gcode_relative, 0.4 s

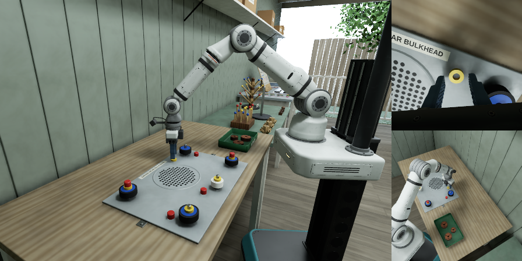R 649 45 32, 0 0 -100, 0 -100 0, 39. Base. Camera 525 928 448, 3 -95 -32, -100 -3 2

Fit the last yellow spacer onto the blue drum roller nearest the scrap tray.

G91 G1 X0.3 Y0.0 Z-12.4
